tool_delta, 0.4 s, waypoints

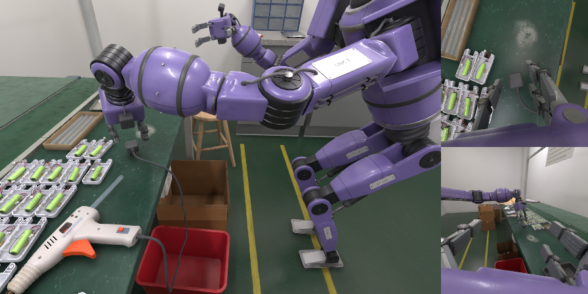R -34 170 1032, -28 7 -96, -94 19 29, 128. L -257 366 594, -18 89 41, 91 0 41, 57. Camera 1195, 1 56 83, 100 -2 0

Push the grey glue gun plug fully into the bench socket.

R500500500 L500500525500500500500
